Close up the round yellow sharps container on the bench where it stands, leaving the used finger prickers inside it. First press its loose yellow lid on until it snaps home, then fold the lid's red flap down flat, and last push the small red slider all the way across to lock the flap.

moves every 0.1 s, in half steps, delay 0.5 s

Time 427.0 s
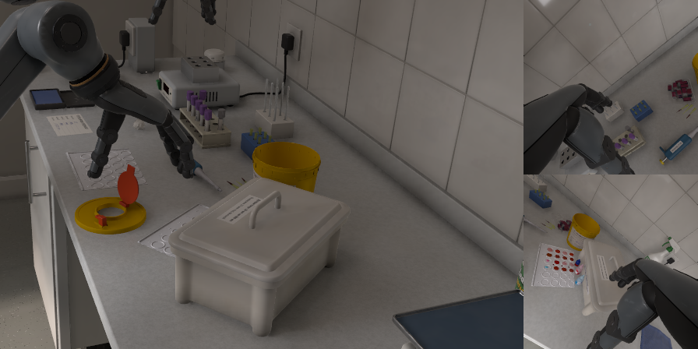C525 R463609480500600500592500539096t517487622i529606624m506607625r482607621e384618431 L466589614500600500408500462096t517513622i529394623m506393625r482393621e375584649

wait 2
Rr501490501
Rr504458495
Rr505437468
Rr504448448
Rr501476454
Rr500496476
Rr500500492
hold
R497500509500494500500t500506502i499494501m500494500
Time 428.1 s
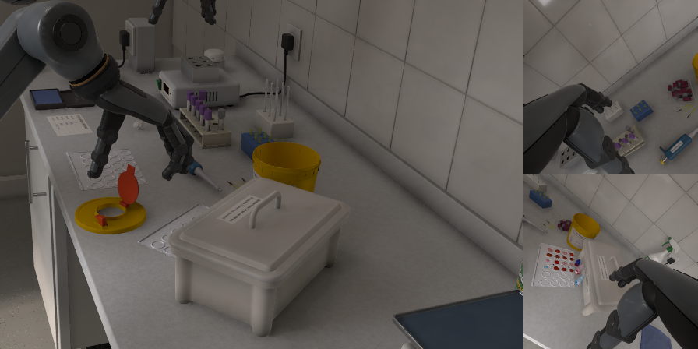C525 R463609480500600500592500539096t517487622i529606624m506607625r486564614e384618431 L466589614500600500408500462096t517513622i529394623m506393625r482393621e375584649

R495500523500486500500t500511502i499489501m500488500
R493502537500476500500t500512502i499489501m500488500
R490502546500468500500t500512500i499488500m500488500
R489502550500466500500t500510500i499488500m500488500
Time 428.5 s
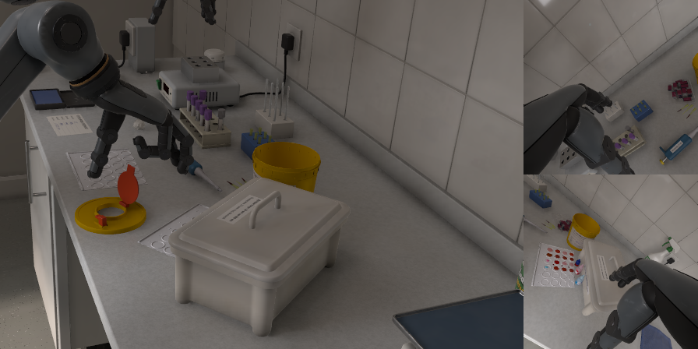C525 R463609480500600500592500539096t517487622i529606624m506607625r487540568e384618431 L466589614500600500408500462096t517513622i529394623m506393625r482393621e375584649

R489502553500466500500t500509500i499489500m500489500
R489502553500464500500t500504500i500496500m500495500
R489502553500464500500t500503500i500498500m500496500
R489504553501464499500t500502500i500499500m500498500
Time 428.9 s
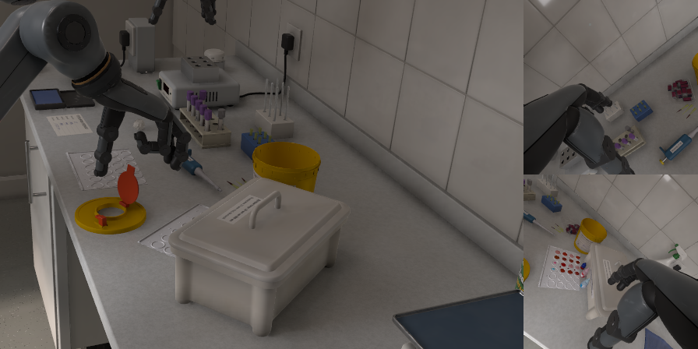C525 R462609484500600500588500548082t517497624i528595625m506597625r487540567e386618432 L466589614500600500408500462096t517513622i529394623m506393625r482393621e375584649

R489504553501466499500t500503500
R488508551500466500500
R486514550500464500500t500505500i500497500m500497500r500500499
R485520549500464500500t500501500i500499500m500499500
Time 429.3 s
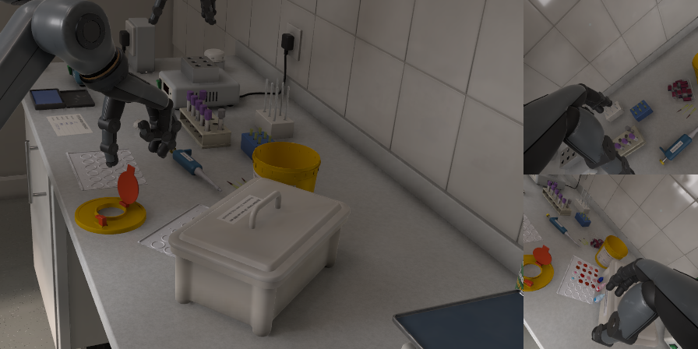C525 R460610495499600500572501569059t517508624i527583625m506584625r487540567e390617433 L466589614500600500408500462096t517513622i529394623m506393625r482393621e375584649

R483526550500466500500t500504500i500497500m500498500
R481532550500466500500t500499500i500501500m500501500
R479540549501464501500r500500501
R478548548501464501500
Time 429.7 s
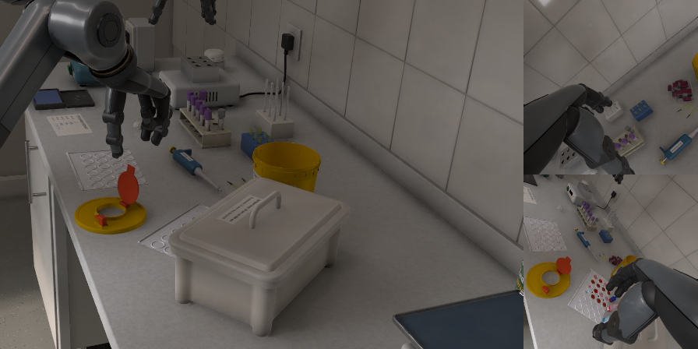C525 R457611506500600500552500585055t517510624i527582625m506582625r487540567e396615434 L466589614500600500408500462096t517513622i529394623m506393625r482393621e375584649

R475554545501466499500m500501500
R477552539501470499500
R481542529500476500500
R488526519500486500500
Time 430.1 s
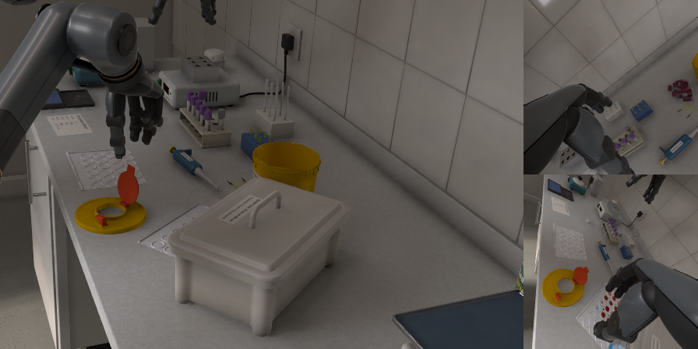C525 R454617517500600499528501596050t517513624i527580625m506581625r487540566e401615437 L466589614500600500408500462096t517513622i529394623m506393625r482393621e375584649

hold
hold
hold
hold
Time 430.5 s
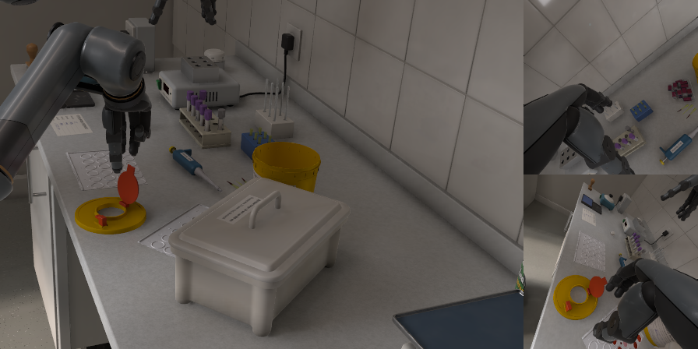C525 R449627526500600500503500600053t517512624i527582625m506582625r487540567e402618440 L466589614500600500408500462096t517513622i529394623m506393625r482393621e375584649

R492526503
R485552508
R478576509
R475586509
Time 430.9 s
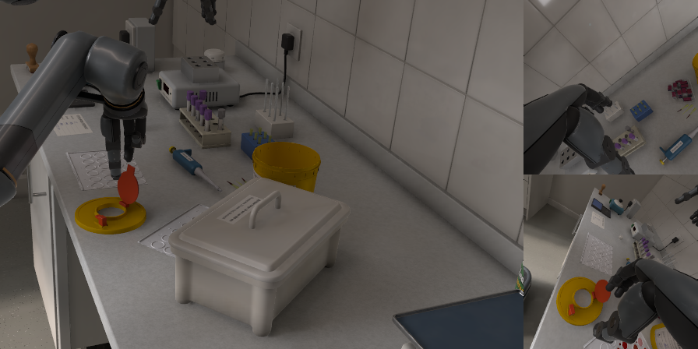C525 R447631529500600500497500600053t517512624i527582625m506582625r487540567e403619440 L466589614500600500408500462096t517513622i529394623m506393625r482393621e375584649

R480584506
R490572505e468520503
R496558502
R497546500
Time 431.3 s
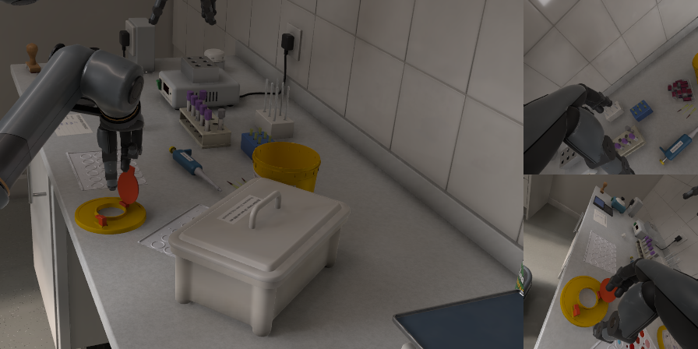C525 R445638530500600500497500600053t517512624i527582625m506582625r487540567e400620440 L466589614500600500408500462096t517513622i529394623m506393625r482393621e375584649

R500534500
R500526500
R500514500
hold
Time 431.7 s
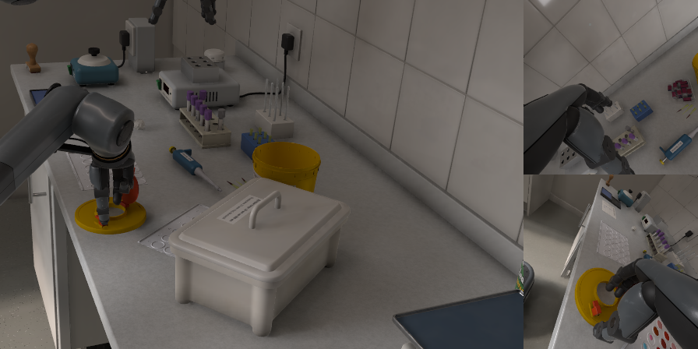C525 R442655531500600500497500600053t517512624i527582625m506582625r487540567e392624439 L466589614500600500408500462096t517513622i529394623m506393625r482393621e375584649

Rt500500499i500502500
hold
Rt500503500i500498500m500497500
R500506497t500509500i499492500m500492500
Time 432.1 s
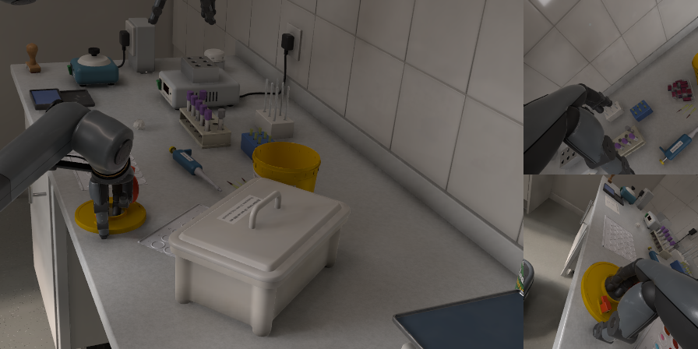C525 R441660531500600501497499600053t517511624i527581625m506582625r487540567e390626440 L465589614500600500408500462096t517513622i529394623m506393625r482393621e375584649

R500500497t500513500i499488500m500488500
R501500499t500512500i499488500m500488500
Rt500510500m500495500
Rt500501500i500500499m500500499r500500499
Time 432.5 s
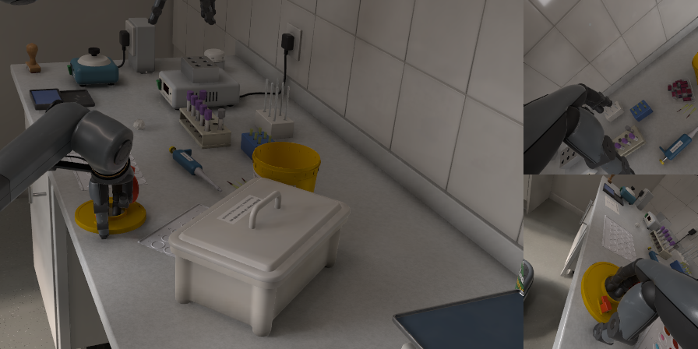C525 R441661531500600501497499600054t517511623i527581624m506582624r487540567e390626440 L465589614500600500408500462096t517513622i529394623m506393625r482393621e375584649

Rt501503499m500500499r500500497
L500500500
R500496500i500499500r500500497
R500480500r500500497
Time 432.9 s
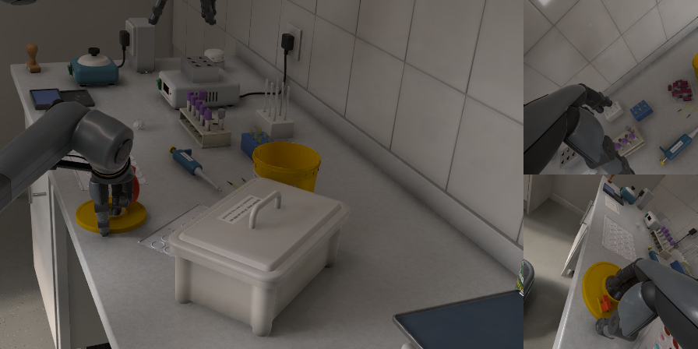C525 R441660531500600501497499600037t517518624i526572625m506572625r487540567e390626440 L466589614500600500408500462096t517513622i529394623m506393625r482393621e375584649

R500458500500502500500t500503500i500497501m500498500
R503436500500508500500t500502500i500498500m500498500r500501498
R507422501500514500500t500503500i500497500m500497500
R512406505500520500500t500503500i500496500m500496500r500500505
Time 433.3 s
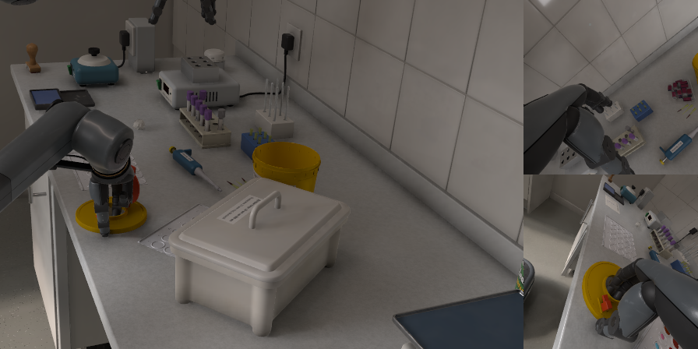C525 R441660531500600500497500600038t517518623i526574624m506573625r487540564e390626440 L466589614500600500408500462096t517513622i529394623m506393625r482393621e375584649

R516394506500526500500t499504500i500496500m500495500
R517410505500526500500i500496500
R510456501t500503500
Rt500499500i500499500
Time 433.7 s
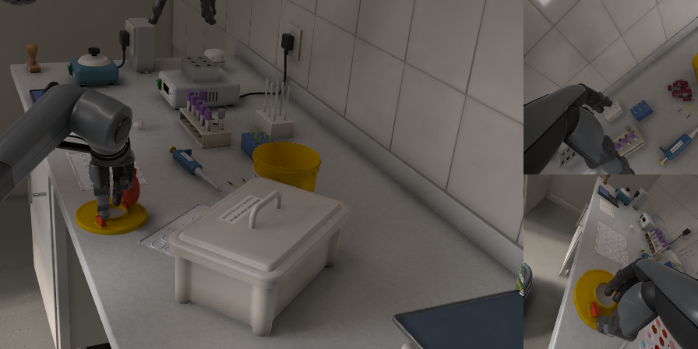C525 R442650531500600500501500600033t517521623i526571625m506571624r487541561e392624439 L466589614500600500408500462096t517513622i529394623m506393625r482393621e375584649

Rt501503500i500498500m500498500r500500499
R499504499500498500500t500496500i501506500m500506500r500500501
R491520497500492500500t500491500i501512500m500512500r500500501
R488538495503484500500t500485500i502516500m500516500
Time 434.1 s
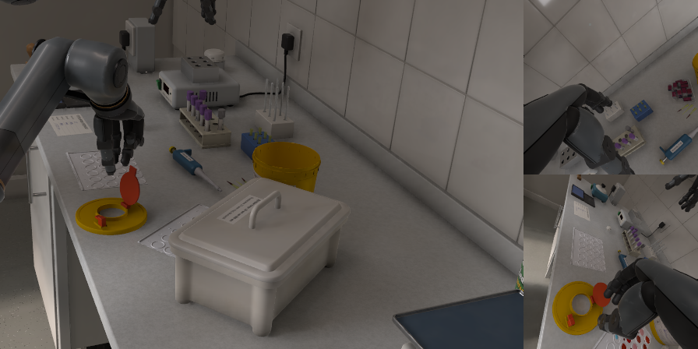C525 R445631532500600500518500598024t517525623i525566625m506566624r487540566e399621440 L466589614500600500408500462096t517513622i529394623m506393625r482393621e375584649

R487550493503480500500
R487556493500482500500m500506500r500500499
R488558495500486500500
R493558496500492500500
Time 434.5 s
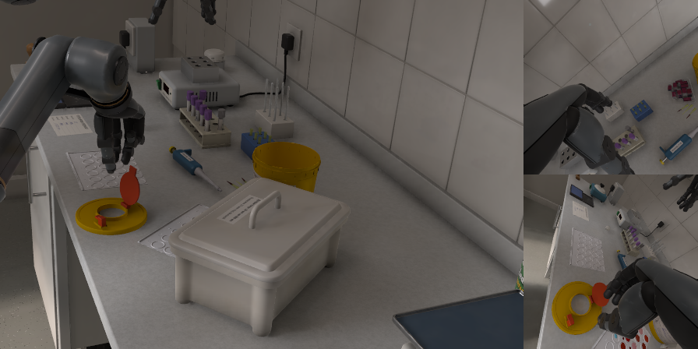C525 R445632532500600500517500599027t517525623i525568625m506568624r487540567e400621440 L466589614500600500408500462096t517513622i529394623m506393625r482393621e375584649

R496556499500496500500
R500554500
R500548500
R500538500
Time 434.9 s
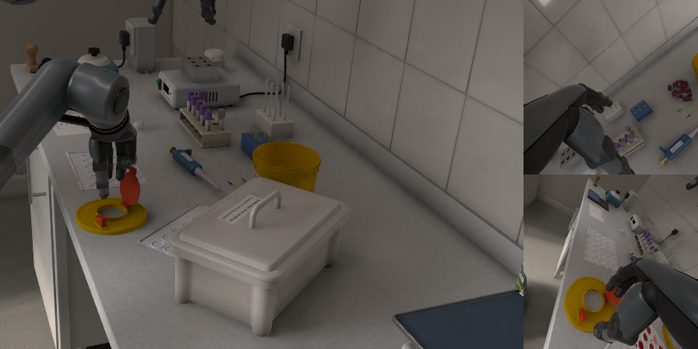C525 R442643530500600501504499600053t517512623i527582625m506582624r487540567e395622439 L466589614500600500408500462096t517513622i529394623m506393625r482393621e375584649

R500530500
R500522500
R500512500
hold
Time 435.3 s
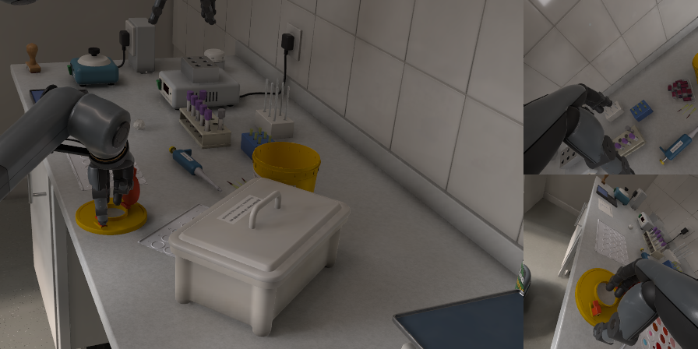C525 R442655530500600501501499600054t517511623i527582625m506582624r487540566e390624438 L466589614500600500408500462096t517513622i529394623m506393625r482393621e375584649

hold
Rt500505500i500496500m500496500
Rt500511500i499490500m500491500
Rt500513500i499488500m500488500
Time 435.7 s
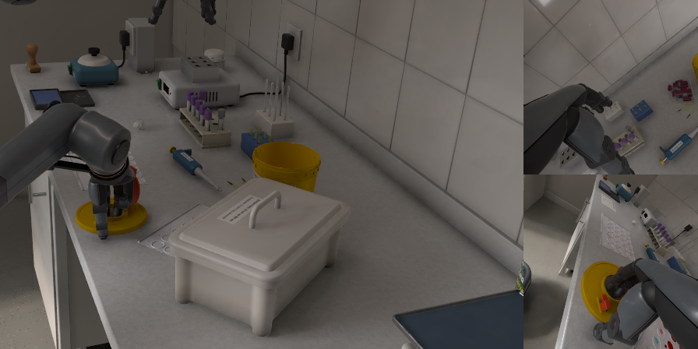C525 R442660530500600501501499600054t517511623i527582625m506582624r487540566e388625439 L466589614500600500408500462096t517513622i529394623m506393625r482393621e375584649

Rt500511500i499488500m500488500
Rt500499500i500498500m500501500
Rt500502499m500500499
Rt500504499m500500499r500500497
Rt501506499i500499499m500497499
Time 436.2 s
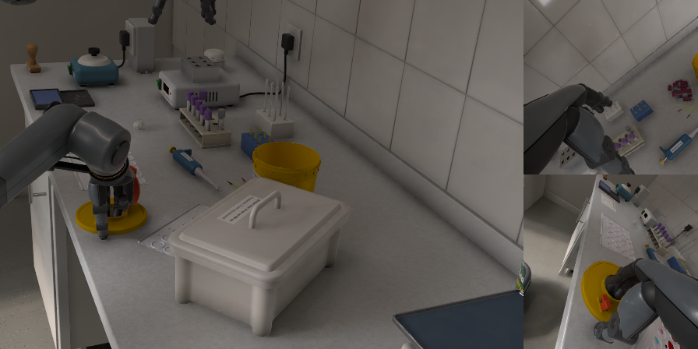C525 R442660530500600501501499600047t517515623i526578625m506578625r487540566e388625439 L465589614500600500408500462096t517513622i529394623m506393625r482393621e375584649

Rr500500497
Ri500498500r500500497
hold
R500498500
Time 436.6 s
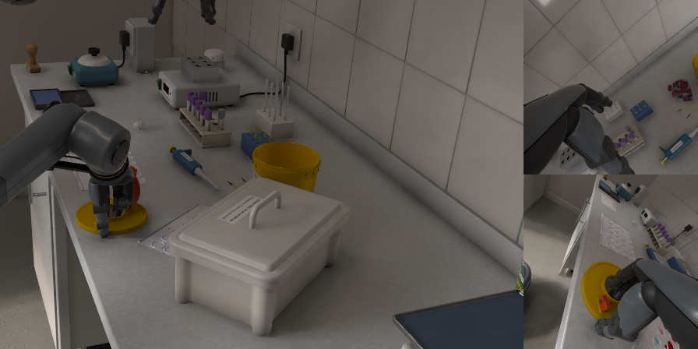C525 R442660530500600501501499600039t517517624i526572625m506574625r487540566e388625439 L465589614500600500408500462096t517513622i529394623m506393625r482393621e375584649

R500494500r500501499
R500486500
R500472500
R501458501501502499500t500503500i500498500m500497500e507498501
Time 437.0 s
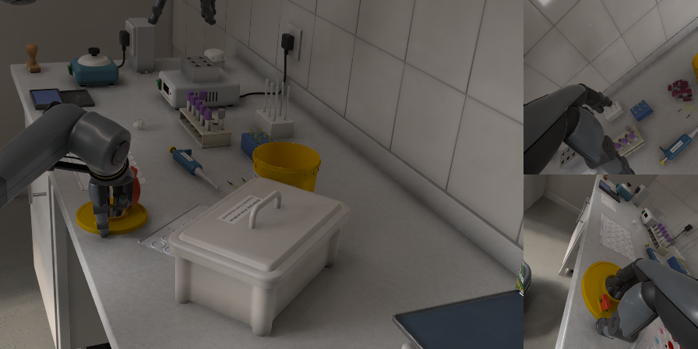C525 R442660530500600501501499600037t517519623i526572624m506573624r487540563e388625439 L465589614500600500408500462096t517513622i529394623m506393625r482393621e375584649

R506446503500506500500i500498500e513498504
R510434504501514501500t499498501i500499500m500501501r500500502
R519416504500522500500t499502501i500496500m500496501r500499506
R524404506500528500500t500503500m500496500
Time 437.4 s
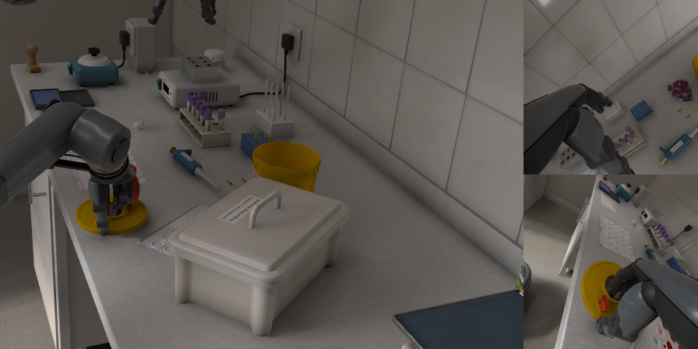C525 R442659530500600501501499600034t517521623i526572625m506572624r487541561e389625438 L466589614500600500408500462096t517513622i529394623m506393625r482393621e375584649

R526410508500528500500t500505500
R516450504500516500500
R504486501t500504499i500498499m500498499r500500498
Rt500499500i500499500m500499500r500500501
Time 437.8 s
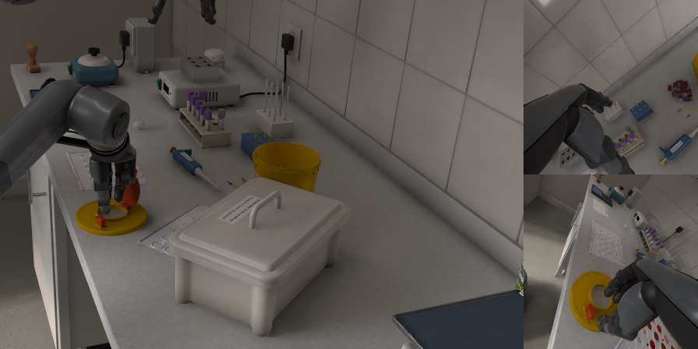C525 R443648531500600502506498600030t517523623i526569625m506570624r487541561e391624439 L466589614500600500408500462096t517513622i529394623m506393625r482393621e374583649

Rt500503500i500498500m500498500r500500499
R496508499500496500500t500501500i500500501m500501500
R488524495503486500500t500495500i501506500m500507500r500500499
R480540492503480500500t500487500i501513500m500513500r500500501
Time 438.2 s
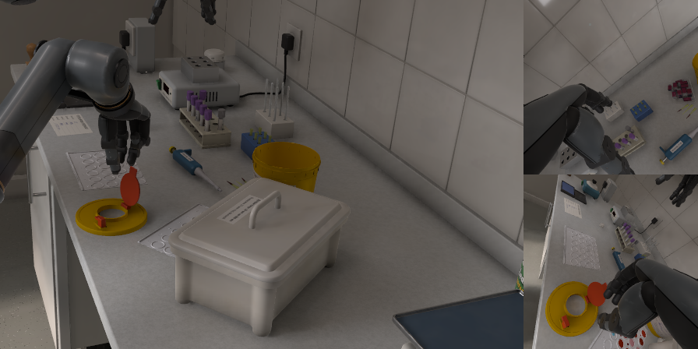C525 R448631532500600501523499597023t517527623i525566625m506566624r487540567e399621441 L466589614500600500408500462096t517513622i529394623m506393625r482393621e374584649

R477550490503476500500t500485501i501514500m500514501
R478556491501478499500t500490500i501510500
R484560494501482499500t500495500m500504500
R490562496500490500500
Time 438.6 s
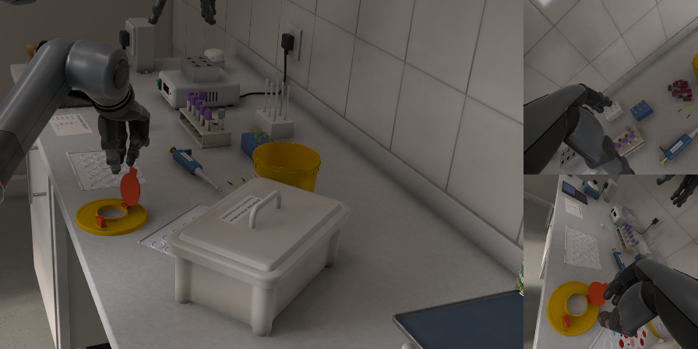C525 R447633532500600501521498598019t517529623i525565625m506565624r487540565e399621441 L466589614500600500408500462096t517513622i529394623m506393625r482393621e374584649

R497562497500496500500
R499556499
R500544500
R500532500
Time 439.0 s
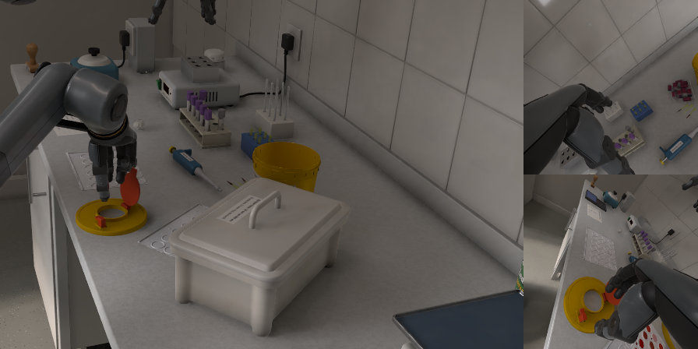C525 R442644530501600504505496600048t517515624i526579625m506580625r487540567e392623438 L466589614500600500408500462096t517513622i529394623m506393625r482393621e374584649

R500526500
R500520500
hold
hold
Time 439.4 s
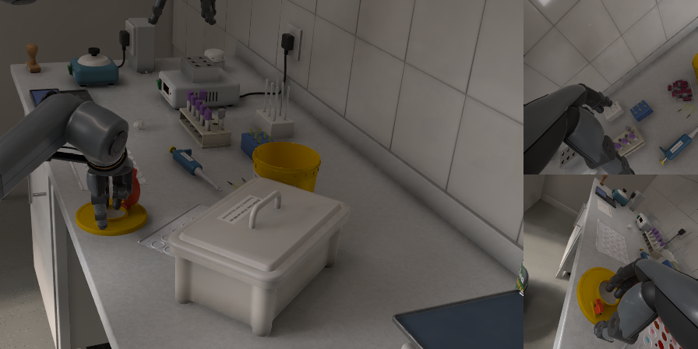C525 R441656529500600504502496600050t517514624i527580625m506580624r487540567e387624438 L466589614500600500408500462096t517513622i529394623m506393625r482393621e374584649

hold
R499506499501500501500t500504500i500497500m500497500
Rt500510500i499492500m500492500
Rt500513500i499488500m500488500
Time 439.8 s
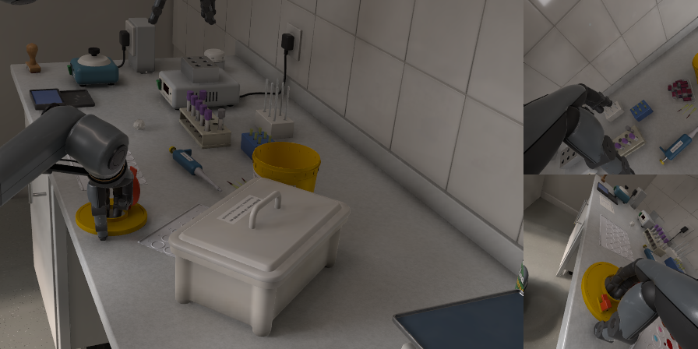C525 R441660529501600504502496600050t517513623i527580625m506580624r487540567e386625438 L465589614500600500408500462096t517513622i529394623m506393625r482393621e374583649

Ri499488500m500488500
Rt501505500m500493500
Rt501504499i500500499m500500499r500500499
Rt502509498i500499498m500500498r500500497
Ri500500499
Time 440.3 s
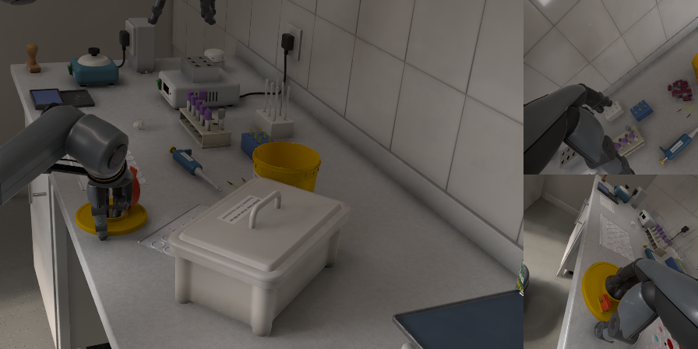C525 R441660529501600503502497600046t516514623i526577625m506577625r487540567e386625438 L465589614500600500408500462096t517513622i529394623m506393625r482393621e374584649

Rt501511499i500497500m500497499r500500497
Ri500496500r500500497
Rm500496499r500500497
Rr500500497
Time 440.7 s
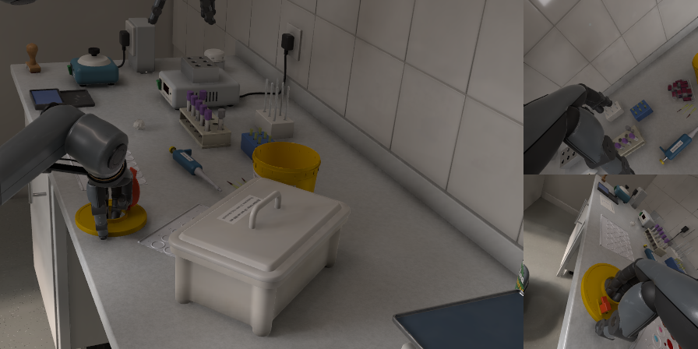C525 R441660529501600503502497600037t516516624i526570625m506570625r487540566e386625438 L465589614500600500408500462096t517513622i529394623m506393625r482393621e374584649

hold
Rr500501497
R501502501
R501496501
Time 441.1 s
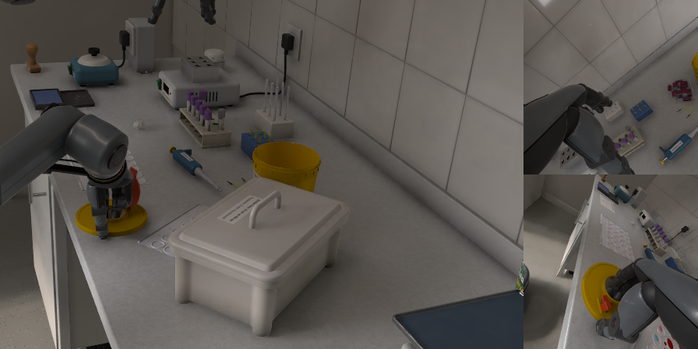C525 R441660529501600503502497600037t516518623i526571625m506571624r487540563e386625438 L465589614500600500408500462096t517513622i529394623m506393625r482393621e375584649

R500488500r500501498
R500478500
R500472500i500495499m500496500r500501499
R500472500t501505499i500496499m500496500r500501500e506500503
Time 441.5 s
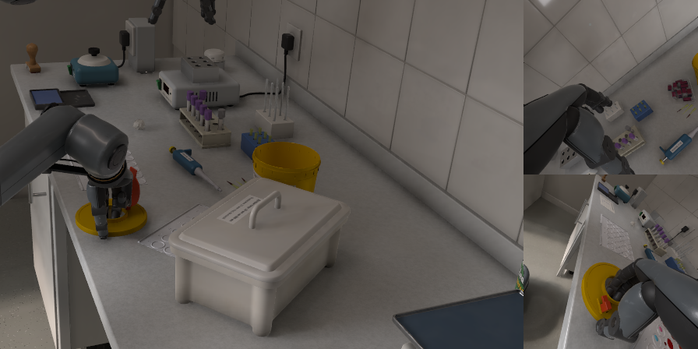C525 R441660529500600503502497600037t516518623i526571625m506571624r487541559e386625438 L465589614500600500408500462096t517513622i529394623m506393625r482393621e374584649

R500482500i500497500
Rt500498501i500501501m500500501r500498510
Rt499500501i500498501m500498501
hold
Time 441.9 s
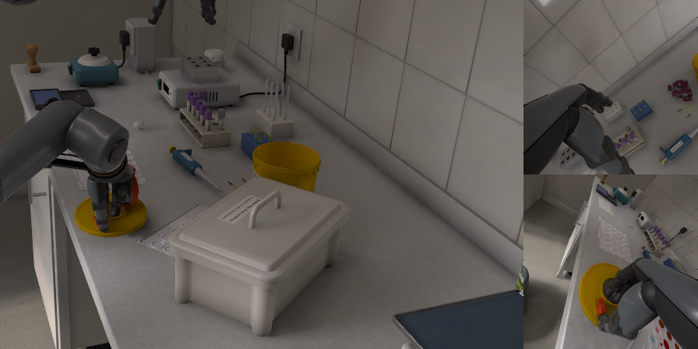C525 R441657529500600504502496600026t517526623i525568624m506568623r487542556e387625438 L466589614500600500408500462096t517513622i529394623m506393625r482393621e374584649

Rt500503501m500497500r500500503
Rt500502500
R501492501500506500500t500501500m500500499
R503476506499516501500t500498500i500502500m500502500
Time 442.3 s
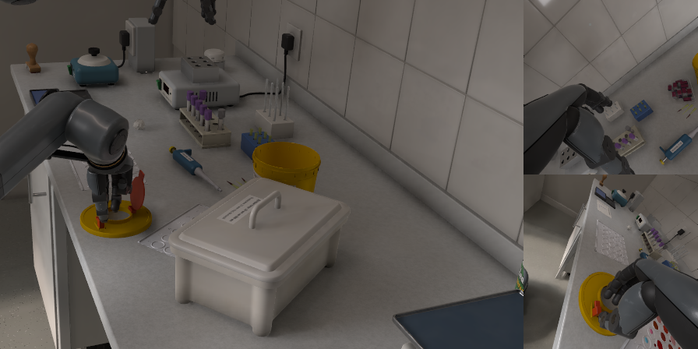C525 R441654529500600504502496600022t517527623i525566624m506566624r487541561e387625438 L466589614500600500408500462096t517513622i529394623m506393625r482393621e375584649

R506462508496526502500t500496500i500504500m500505500
R507454510494532503500i500505500
R507456510494532503500
R506462508496526502500
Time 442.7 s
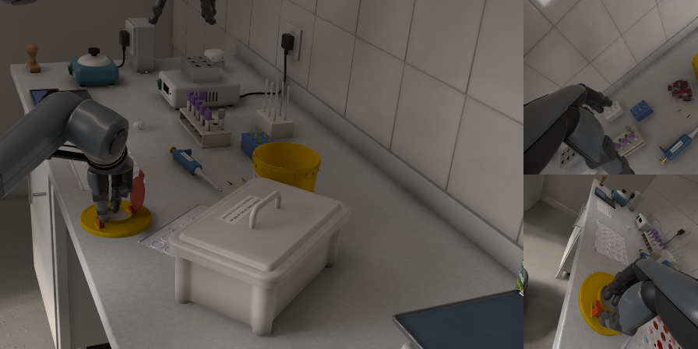C525 R442654529500600504502496600017t517529623i525563625m506563624r487540567e387625438 L466589614500600500408500462096t517513622i529394623m506393625r482393621e375584649

R507470507497522500500e502542545
R506474505496520502500e477596610
R503472508496524504500e476602641
R506470514495530506500e497560615
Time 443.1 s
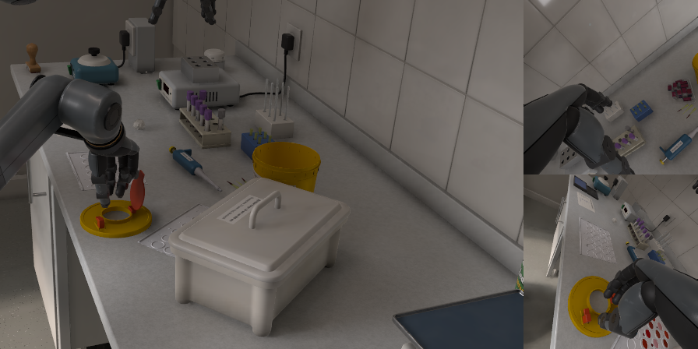C525 R443646531499600501522499598024t517526623i525567625m506567624r487540567e389625439 L466589614500600500408500462096t517513622i529394623m506393625r482393621e375584649

R512474519493534505500e521522569
R516482521493536505500e534504540
R521492522493538505500
R521496525494536503500
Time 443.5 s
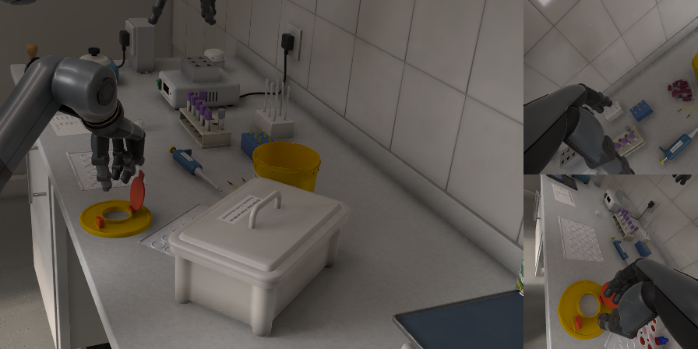C525 R445639532497600499538502593026t517526623i525568625m506568624r487540567e390634450 L466589614500600500408500462096t517513622i529394623m506393625r482393621e375584649

R521496528493536502500
R521496528493536502500
R521500525494536503500
R521504522494536503500
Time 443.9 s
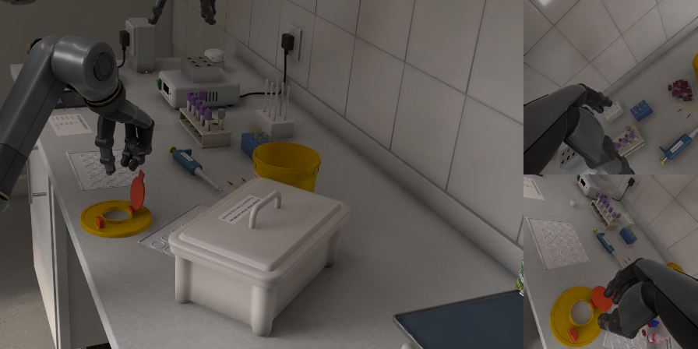C525 R447634536493600496560508580026t517526623i525568625m506568624r487540567e392642467 L465589614500600500408500462096t517513622i529394623m506393625r482393621e374584649

R512522517496526502500
R502542507499514501500
R496552499
R494552495
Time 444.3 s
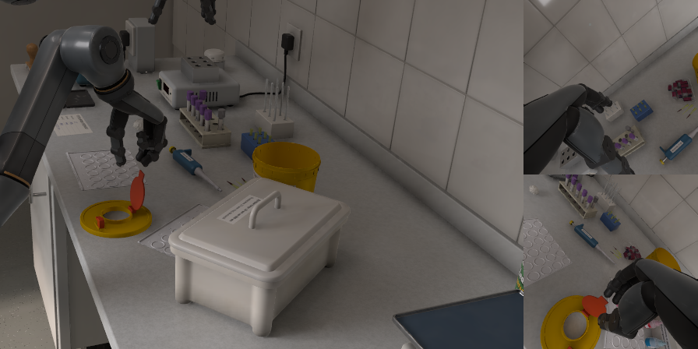C525 R452634542489599493579513560026t517526623i525568625m506568624r487540567e400641474 L465589614500600500408500462096t517513622i529394623m506393625r482393621e375584649

R494548495
R494540497
R496526499
hold
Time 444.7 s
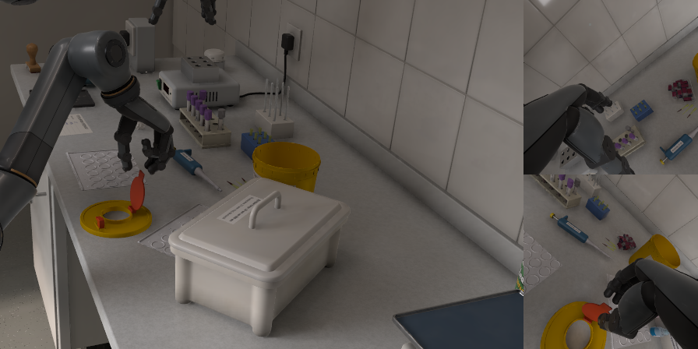C525 R454640544486599493587516546026t517526623i525568625m506568624r487540567e401641477 L466589614500600500408500462096t517513622i529394623m506393625r482393621e375584649

hold
hold
R503500500497498503500t500504500i500496500m500497500
R506502500496498504500t500505500i500495500m500496500
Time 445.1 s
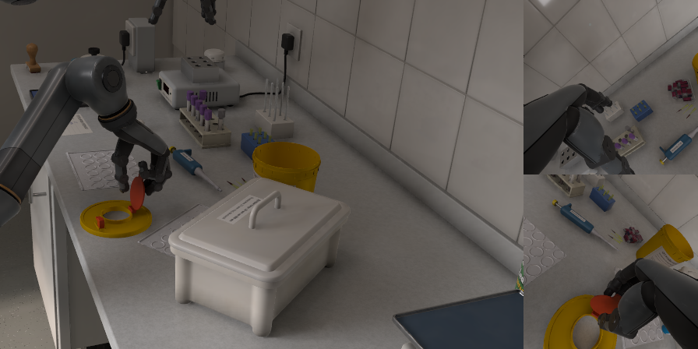C525 R453649543486599493587516546026t517526623i525568625m506568624r487540567e395643473 L466589614500600500408500462096t517513622i529394623m506393625r482393621e375584649

R506502500497498506500t500505500i500495500m500496500
R504500498497498506500t500504500i499495500m500496500
Rt500504500i499495500m500496500
Ri499494500m500496500
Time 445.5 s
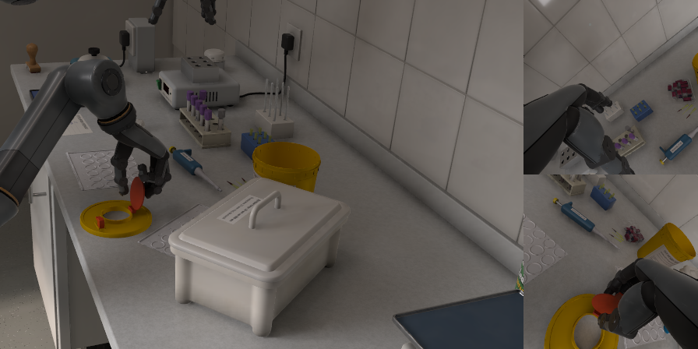C525 R452650543486599493587516546025t517526623i525568625m506568624r487540567e394643472 L466589614500600500408500462096t517513622i529394623m506393625r482393621e375584649

Rt500504500i499494500m500495500
Rt500504500i499494500m500495500
Rt500504500i499494499m500495500
Rt500504500m500495500
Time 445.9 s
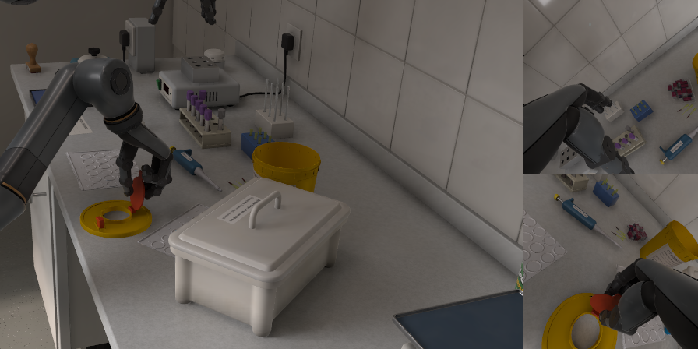C525 R453650543482598490586521547014t517532623i525562625m506563624r487540567e396642474 L466589614500600500408500462096t517513622i529394623m506393625r482393621e375584649

R500496500t500501500i500499500m500495500
R500492500t500504499i500497499m500499499
R500486500t501512496i499493498m500497498r500500497
R500480500t502519493i499490496m500494496
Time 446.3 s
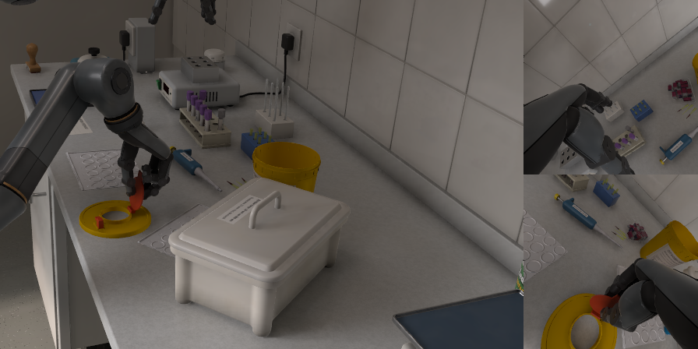C525 R453650543482598490586521547003t517536623i524555625m506557624r487540567e396642474 L466589614500600500408500462096t517513622i529394623m506393625r482393621e375584649

R500478500t503519493i499490496m500493496r500500497
R500480500t503519493i499489496m500491496r500500497
R500488500r500500497
Rt503518493i499488495m500492496r500500497
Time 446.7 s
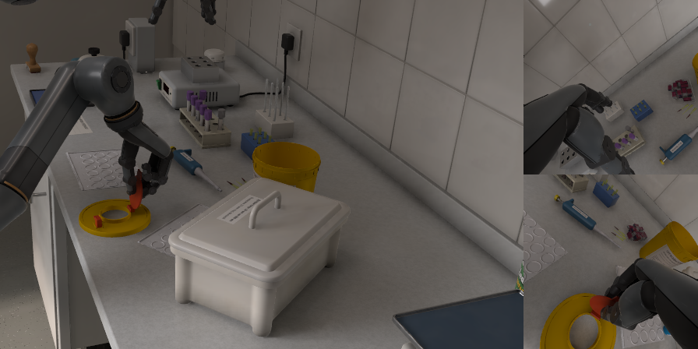C525 R453649543482598490586521547000t517537624i524553625m506554624r487540567e397642474 L466589614500600500408500462096t517513622i529394623m506393625r482393621e375584649

Rr500500497
hold
R500496500r500501497
R501482501
